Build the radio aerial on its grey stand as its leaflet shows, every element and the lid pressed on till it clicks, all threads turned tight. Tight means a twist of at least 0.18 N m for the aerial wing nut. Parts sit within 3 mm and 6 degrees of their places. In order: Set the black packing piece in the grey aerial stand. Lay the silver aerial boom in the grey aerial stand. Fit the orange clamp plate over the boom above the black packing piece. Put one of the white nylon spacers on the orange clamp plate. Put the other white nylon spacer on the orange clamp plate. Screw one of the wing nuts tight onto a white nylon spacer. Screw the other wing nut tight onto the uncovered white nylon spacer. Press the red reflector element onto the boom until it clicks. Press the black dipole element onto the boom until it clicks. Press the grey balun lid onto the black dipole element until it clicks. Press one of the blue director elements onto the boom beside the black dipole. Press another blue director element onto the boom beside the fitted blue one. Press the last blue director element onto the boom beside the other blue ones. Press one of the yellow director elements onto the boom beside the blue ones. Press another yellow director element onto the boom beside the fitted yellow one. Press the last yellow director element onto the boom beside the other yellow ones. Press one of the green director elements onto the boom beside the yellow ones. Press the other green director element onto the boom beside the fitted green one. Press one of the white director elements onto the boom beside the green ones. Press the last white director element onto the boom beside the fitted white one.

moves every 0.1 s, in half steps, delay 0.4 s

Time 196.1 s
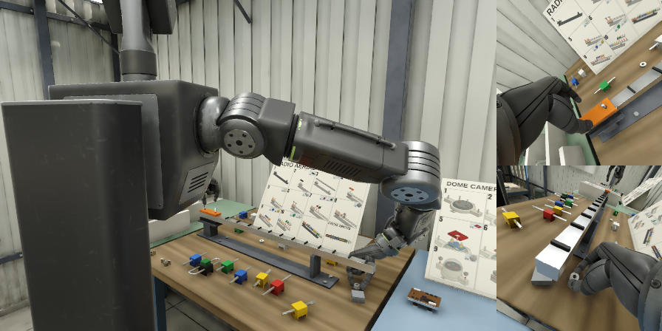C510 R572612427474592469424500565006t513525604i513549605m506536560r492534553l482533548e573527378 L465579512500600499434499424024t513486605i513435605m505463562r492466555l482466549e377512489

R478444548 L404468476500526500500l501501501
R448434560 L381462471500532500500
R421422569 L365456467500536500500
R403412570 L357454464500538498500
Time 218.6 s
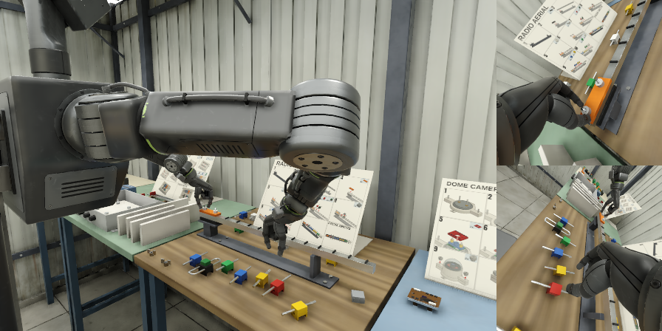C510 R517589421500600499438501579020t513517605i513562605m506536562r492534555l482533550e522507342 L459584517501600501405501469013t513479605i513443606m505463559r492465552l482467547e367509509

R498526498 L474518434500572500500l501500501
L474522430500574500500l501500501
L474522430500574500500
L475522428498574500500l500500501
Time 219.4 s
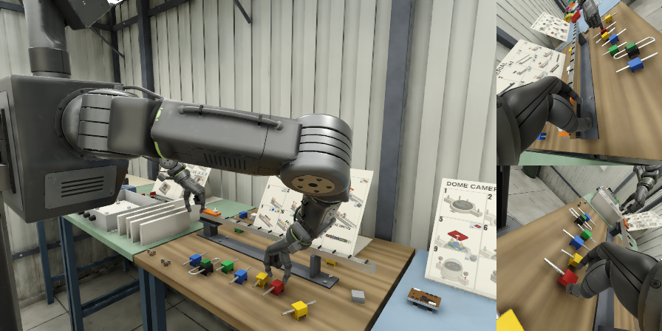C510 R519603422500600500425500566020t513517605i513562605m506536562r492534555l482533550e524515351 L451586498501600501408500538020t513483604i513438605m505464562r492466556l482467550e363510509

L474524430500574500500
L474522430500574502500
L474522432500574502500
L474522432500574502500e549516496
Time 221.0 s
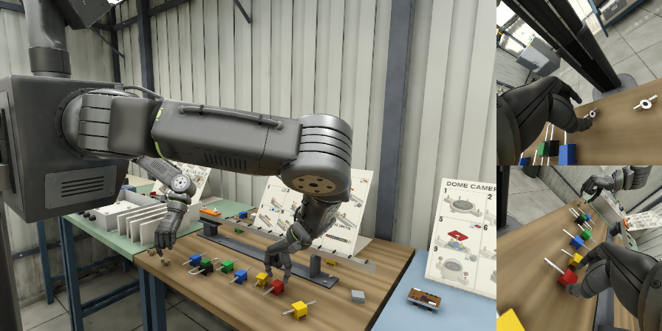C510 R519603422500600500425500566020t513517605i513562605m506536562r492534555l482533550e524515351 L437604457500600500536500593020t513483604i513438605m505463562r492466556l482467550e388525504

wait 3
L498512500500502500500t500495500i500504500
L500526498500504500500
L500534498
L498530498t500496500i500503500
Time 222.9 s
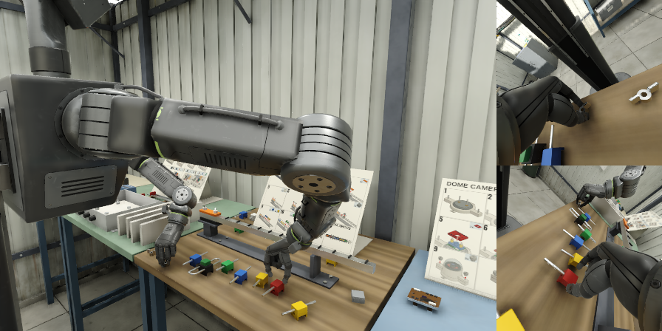C510 R519603422500600500425500566020t513517605i513562605m506536562r492534555l482533550e524515351 L437611456500600500538500593003t512472605i513448606m505463562r492466556l482467550e390530502

L500500500
Lr500499498l500499498
hold
hold
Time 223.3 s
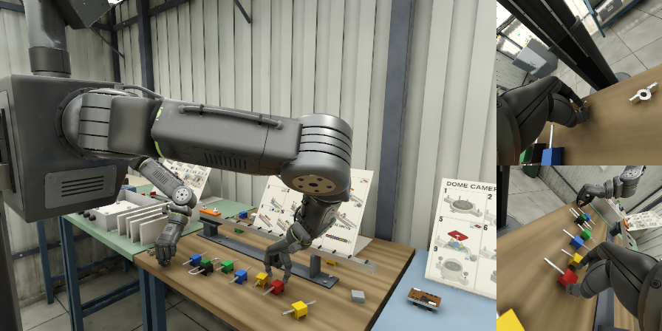C510 R519603422500600500425500566020t513517605i513562605m506536562r492534555l482533550e524515351 L437611456500600500538500593002t513471604i513448605m505463559r492466553l482467548e390530502

L498478500500498500500
L500458504500494500500
L510448517500478500500
L518450531500462500500e472470517
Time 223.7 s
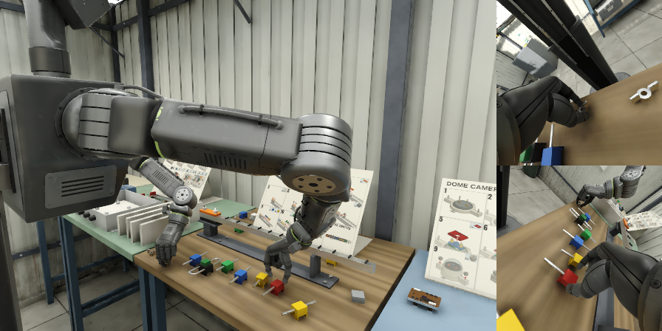C510 R519603422500600500425500566020t513517605i513562605m506536562r492534555l482533550e524515351 L437611457500600500538500593002t513471604i513448605m506463558r492465551l482466546e390530502

L529454546500444500500e464470518
R498498500 L533454555500434498500e458472517
L537456559500428498500e456474515
L537456561500426500500e460476511
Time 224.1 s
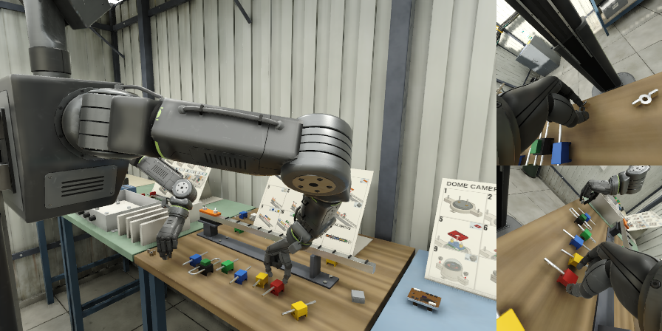C510 R519603422500600500425500566020t513517605i513562605m506536562r492534555l482533550e524515351 L439604459500600500527500596002t513471604i513448605m506463558r492465551l482466546e387526504

L537456561500426500500e465474510
L537456561500426500500e463472509
L537456559500426498500e469472508
L537456559500426498500e473470507
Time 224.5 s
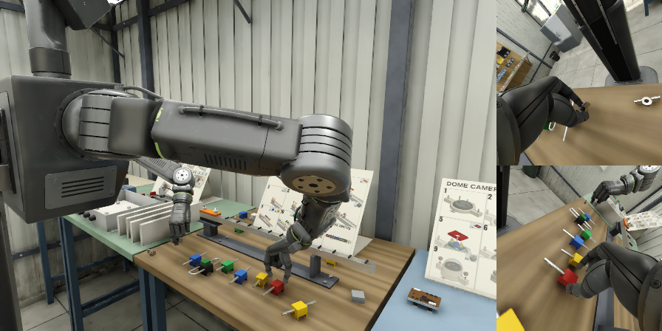C510 R519603422500600500425500566020t513517605i513562605m506536562r492534555l482533550e524515351 L445596469500600501487499599002t513471604i513448605m506463558r492465551l482466546e380521507

L537456559500426498500e479468505
L537456561500426500500e489462505
L537456559500426498500e496458503
L537454559500426498500e500450504
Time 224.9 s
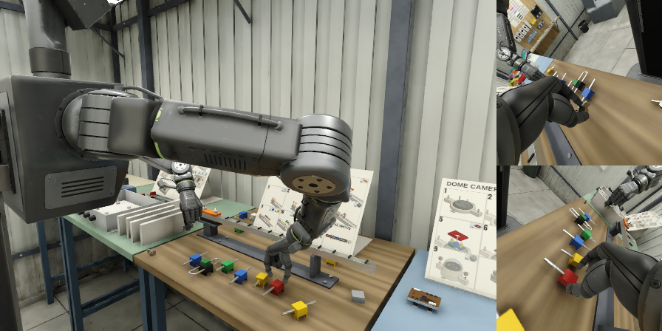C510 R519603422500600500425500566020t513517605i513562605m506536562r492534555l482533550e524515351 L452589479500600500445500583002t513471604i513448605m506463558r492465551l482466546e374516508

L537456559500426498500e508448503
L537456559500426500500e516446500
L537454557500428500500e527446497
L535458555500430500500e529450496
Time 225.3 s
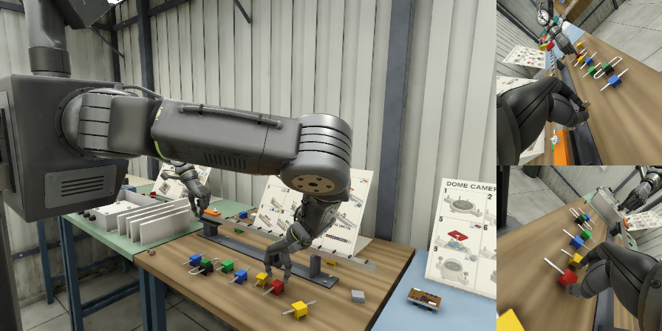C510 R519603422500600500425500566020t513517605i513562605m506536562r492534555l482533550e524515351 L459581490500600500414500552002t513471604i513448605m506463558r492465551l482466546e372508509

L532464548500438498500
L527472542500448498500
L517494528500464500500
L508510515500478500500
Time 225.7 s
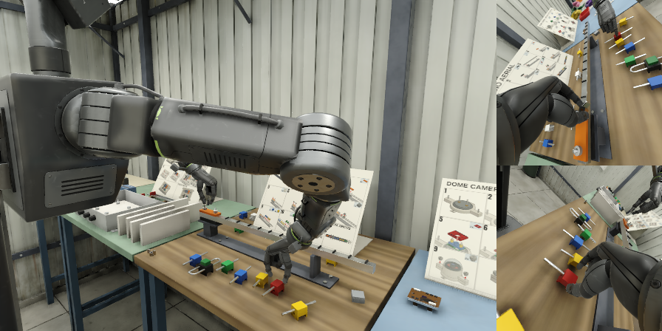C510 R519603422500600500425500566020t513517605i513562605m506536562r492534555l482533550e524515351 L466574500500600500401500511002t513471604i513448605m506463558r492465551l482466546e375499509

L501516506
hold
hold
hold
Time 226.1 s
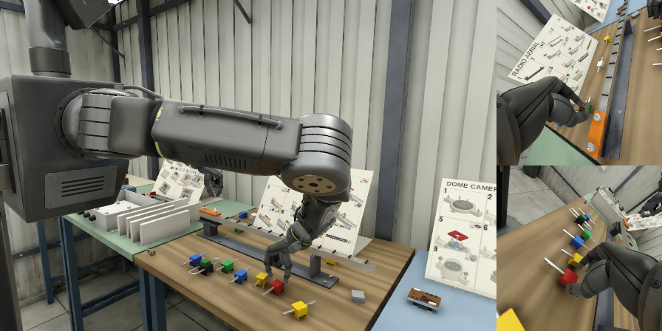C510 R519603422500600500425500566020t513517605i513562605m506536562r492534555l482533550e524515351 L470572506500600499401500486002t513471604i513448605m506463558r492465551l482466546e378497508

hold
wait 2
L496512498502500498500
L497524496504500499500t502495499i500505499
L497534496504500499500
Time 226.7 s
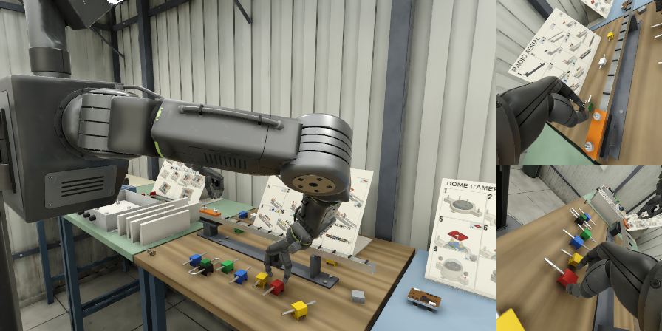C510 R519603422500600500425500566020t513517605i513562605m506536562r492534555l482533550e524515351 L470573507500600499401500485002t513471604i513448605m506463558r492465551l482466546e379498508

L497534496504500499500
L496530498
L496524498
L496518500t499496499
L498512500
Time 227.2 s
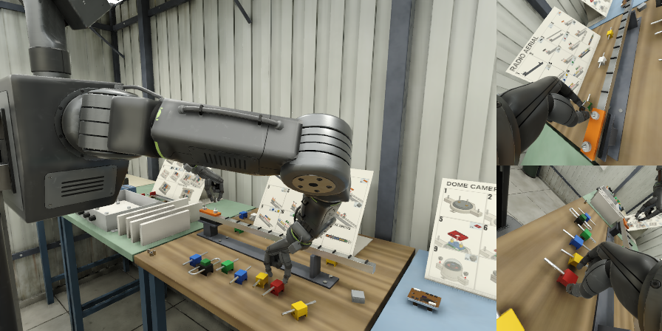C510 R519603422500600500425500566020t513517605i513562605m506536562r492534555l482533550e524515351 L470578506501600501401501485002t515470604i513448605m506463558r492465551l482466546e379501509

hold
L498502498
hold
hold
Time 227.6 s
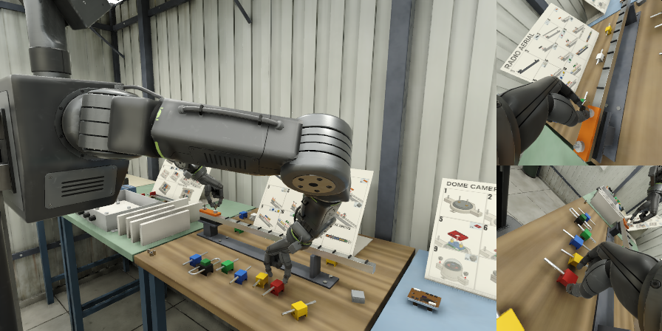C510 R519603422500600500425500566020t513517605i513562605m506536562r492534555l482533550e524515351 L469582506501600502401501485002t515470605i513448605m506463558r492465551l482466546e379504509

hold
L498502500
L498504500
L498504498t499495499
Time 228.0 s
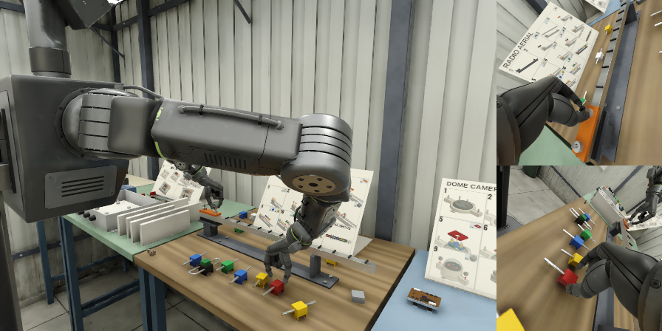C510 R519603422500600500425500566020t513517605i513562605m506536562r492534555l482533550e524515351 L470583506501600502401501485002t514470605i513448605m506463558r492465551l482466546e380504509

hold
hold
hold
Lt499498499i500503499
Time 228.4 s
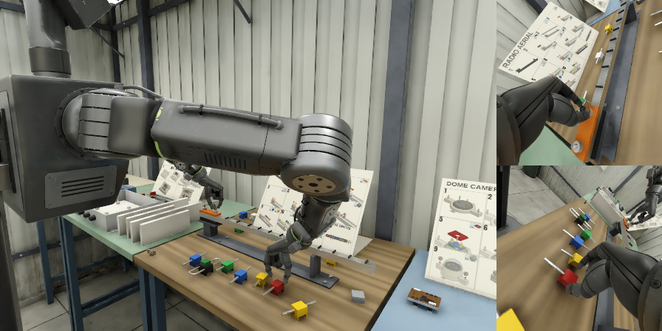C510 R519603422500600500425500566020t513517605i513562605m506536562r492534555l482533550e524515351 L470583506501600502401501485002t514471605i513448605m506463558r492465551l482466546e380505509

Lt501500500i500501500
Lt500501500i500499500
Lt500502500i500498500
Lt500502500i500497500
Lt500503500i500497500
Lt500510500i500492500m500500502r500500502l500500501
Lt500513500i500489500m500501503l500501502
Lt499511500i499492500
Li500496500m500500503r500500502l501501502
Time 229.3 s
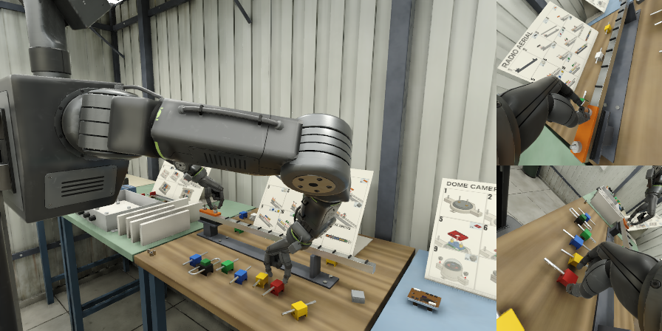C510 R519603422500600500425500566020t513517605i513562605m506536562r492534555l482533550e524515351 L470583506501600502401501485006t514473605i513445605m506463558r492465551l482466546e380505509

hold
Ll500500501
Lr500500501l500500501
Ll500500501
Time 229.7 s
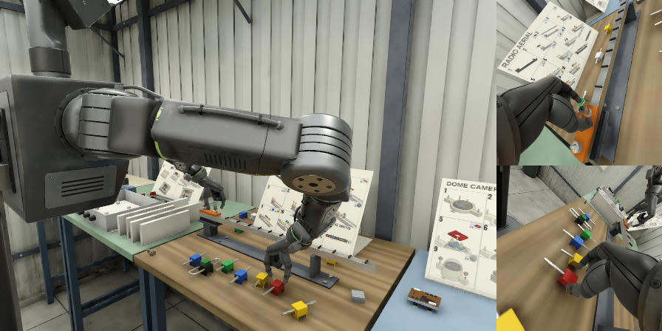C510 R519603422500600500425500566020t513517605i513562605m506536562r492534555l482533550e524515351 L470583506501600502401501485023t513485605i512436605m506464561r492465553l482467548e380505509

L494494499r500501501e502488498
L488486499496500501500e498482500
L485484490e492484501
L487488478e492494501
L485494472e492502501
L477498471e484504502
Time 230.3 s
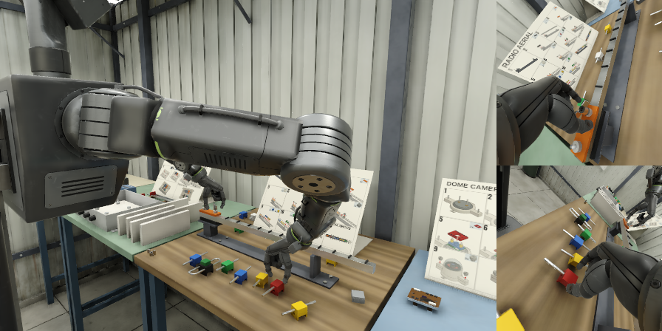C510 R519603422500600500425500566020t513517605i513562605m506536562r492534555l482533550e524515351 L469582506501600502401501485024t513486605i513436605m506464562r492466555l482467550e380503509

L468500478e473504503
L461500489i500501500e468498502
L462500501
L464500514i500504500
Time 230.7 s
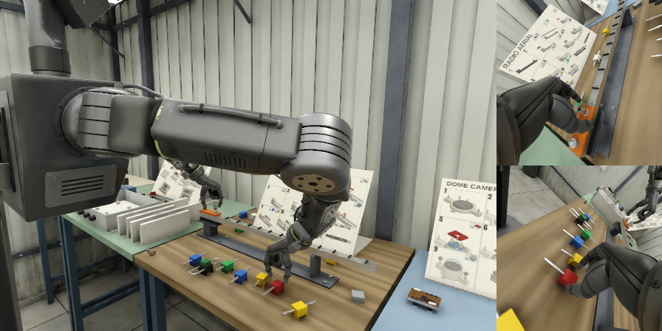C510 R519603422500600500425500566020t513517605i513562605m506536562r492534555l482533550e524515351 L467581502500600501401500485025t513487605i513435605m506464562r492466555l482467550e377503509

L473500525i500505500
L484500534i500506500
L499500538i500506500
L514500536500500500500
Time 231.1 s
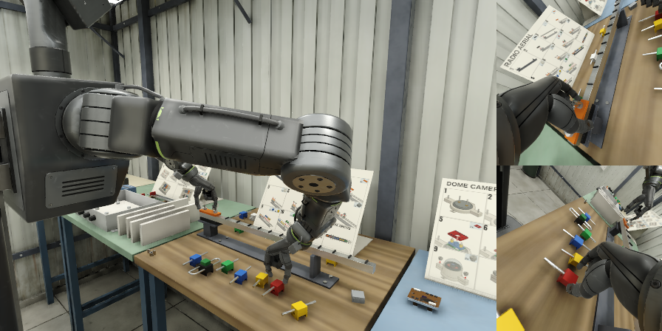C510 R519603422500600500425500566020t513517605i513562605m506536562r492534555l482533550e524515351 L461581502500600500401500485026t513487605i513432605m506464562r492466555l482467550e372503509

L525498527
L532498516
L534500500i499497500
L534500486i498495500
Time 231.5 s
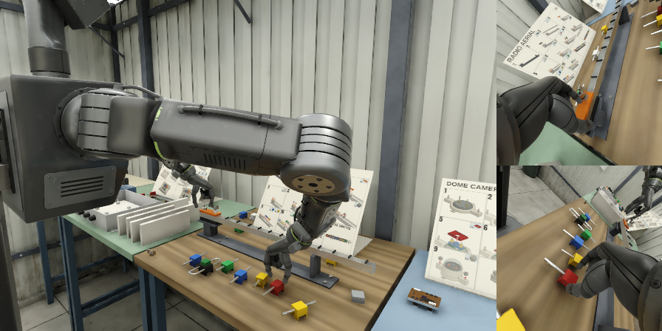C510 R519603422500600500425500566020t513517605i513562605m506536562r492534555l482533550e524515351 L460581508500600500401500485022t513487605i513439605m506464562r492466555l482467550e371501509

L526500473i498493500
L516500466i499492500
L503500460i500493500
L489498462i500495500
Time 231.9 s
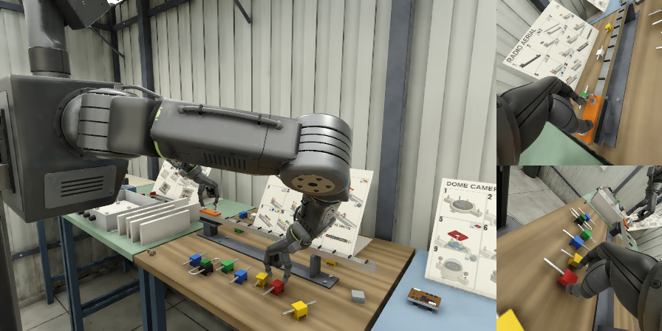C510 R519603422500600500425500566020t513517605i513562605m506536562r492534555l482533550e524515351 L466581509500600500401500485021t513486605i513442605m506464562r492466555l482467550e377501509

L476498467i501497500e484502502
L465498477i501500500e473500503
Re501500506 L461500491i502502500e471496502
L461500505i502505500
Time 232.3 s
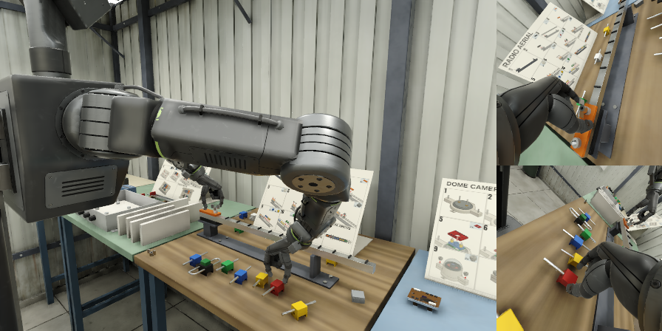C510 R519603422500600500425500566020t513517605i513562605m506536562r492534555l482533550e524515351 L468581503500600500401500485026t513486605i511432605m506464562r492466555l482467550e378503509

L468500518i502506500
L474498529i501508500
L485500536i500508500
L499500538i499508500
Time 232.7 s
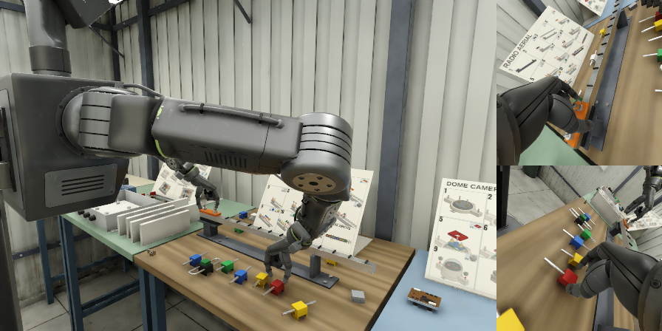C510 R519603422500600500425500566020t513517605i513562605m506536562r492534555l482533550e524515351 L462581501500600500401501485027t513487605i513429605m506464562r492466555l482467550e373503509

L516500534i499505500
L527500526i498502500
L533500512
L536500499i498497500
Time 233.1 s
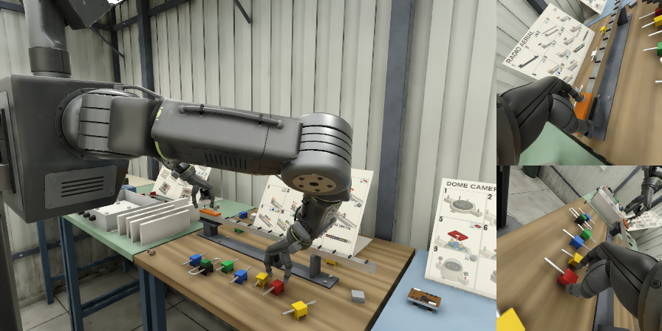C510 R519603421500600500425500566020t513517605i513562605m506536562r492534555l482533550e524515351 L459581506500600500401500485023t513487605i514437605m506464562r492466555l482467550e371501509

L532500484i499495501
L526500473i499493501
L513498463i499492501e516500498
L499498460i500492500
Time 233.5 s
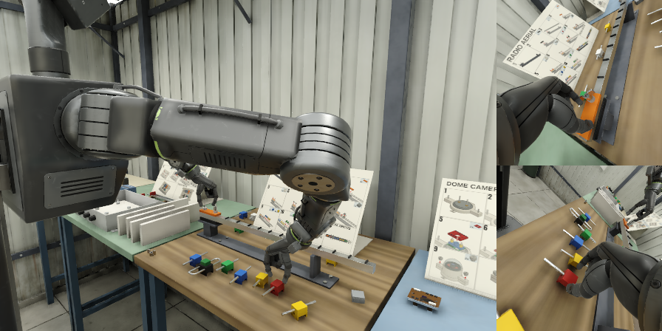C510 R519603422500600500425500566020t513517605i513562605m506536562r492534555l482533550e524515351 L465582510500600500401500485021t513486605i513442605m506464562r492466555l482467550e376501509

L487498462
L474498468
L464500479i502500500
L459500493i502503500
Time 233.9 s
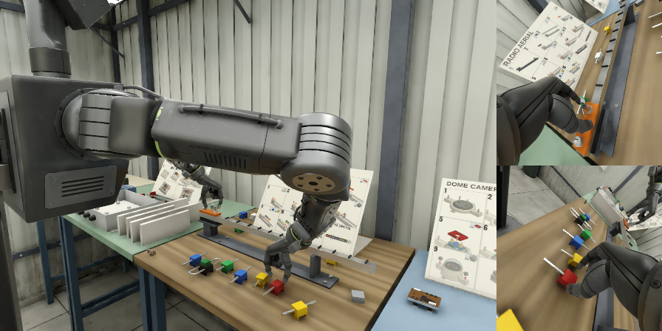C510 R519603422500600500425500566020t513517605i513562605m506536562r492534555l482533550e524515351 L468582505500600500401500485025t513486605i511435606m506464562r492466555l482467550e379501509

L461500507i502505500
L467500520i501507500
L478500530i500508500
L489500537i500508500
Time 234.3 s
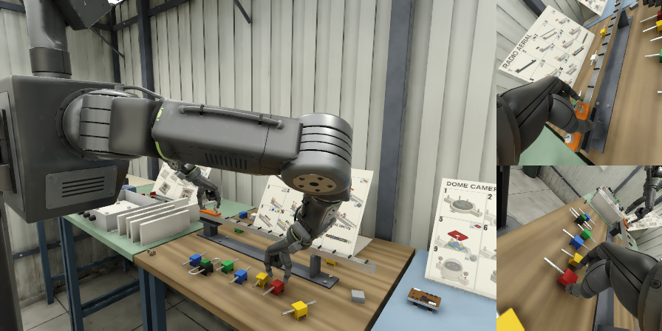C510 R519603422500600500425500566020t513517605i513562605m506536562r492534555l482533550e524515351 L463582501500600500401501485027t513486605i512429605m506464562r492466555l482467550e374502509

L505498539i499507499e510498499
L518498534e516506500
L527500524
L533500510i499498500
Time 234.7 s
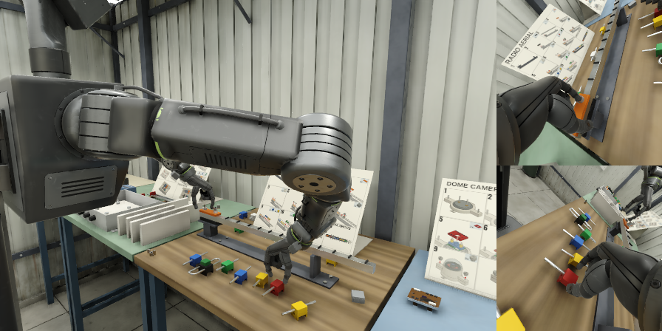C510 R519603421500600500425500566020t513517605i513562605m506536562r492534555l482533550e524515351 L459582505500600500401500485024t513487605i514435606m506464562r492466555l482467550e371502509

L535500494i499496501
L533500480i499494501
L524500471i499493501
L513500463i499493501
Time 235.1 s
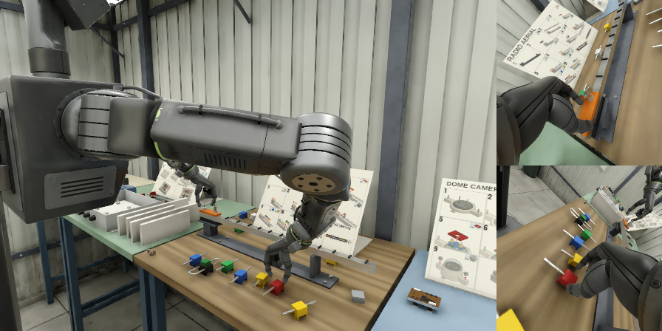C510 R519603422500600500425500566020t513517605i513562605m506536562r492534555l482533550e524515351 L463582510500600500401500485021t513487605i513442604m506464562r492466555l482467550e374502509

L497500459i499494501
L483498462i500496500
L469498470
L462498483i502501500
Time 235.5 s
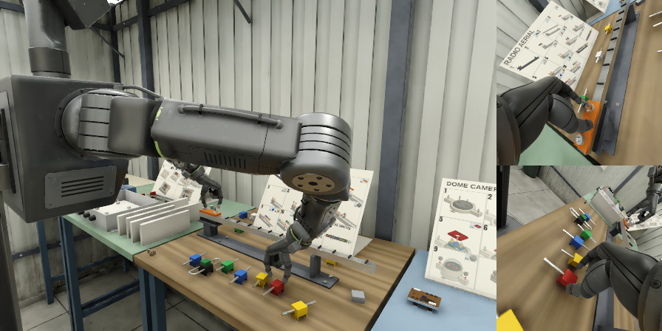C510 R519603422500600500425500566020t513517605i513562605m506536562r492534555l482533550e524515351 L468582506500600500401500485024t513486605i512436605m506464562r492466555l482467550e378504509

L460500497i502503500
L462500511i502505500
L471500523i501507500
L480500532i500508500e492486499
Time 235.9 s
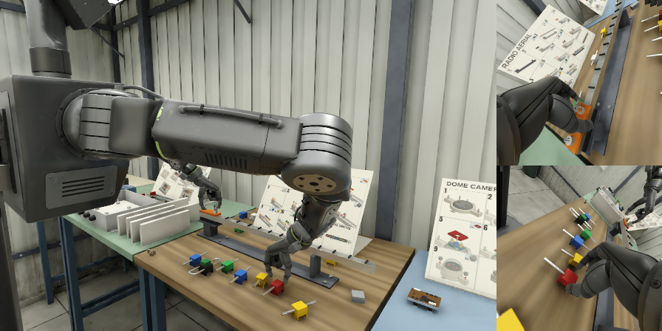C510 R519603422500600500425500566020t513517605i513562605m506536562r492534555l482533550e524515351 L464582501500600500401500485027t513486605i511430605m506464562r492466555l482467550e374505509

L493498537i500508500
L507498539i499507499
L520498533
L530500520
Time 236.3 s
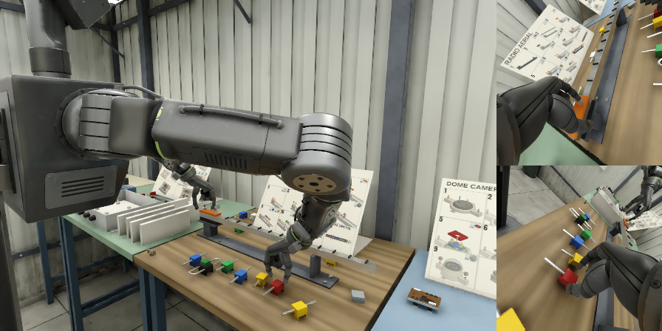C510 R519603421500600500425500566020t513517605i513562605m506536562r492534555l482533550e524515351 L460582504500600500401500485026t513487605i514433606m506464562r492466555l482467550e370504509

L533500506i499497500
L535500492i499495501
L527500479i499493501
L516502470i499492501
